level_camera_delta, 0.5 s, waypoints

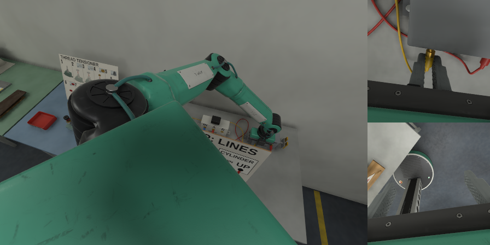R 530 250 -97, 0 100 0, 54 0 -84, 110. L 386 794 390, 0 100 -1, 95 0 -31, 12. Base. Head 57 56. Camera 845, 0 83 56, 100 0 0

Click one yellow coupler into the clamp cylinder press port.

R500500499500500500500 L502506508500500500488 B500500500
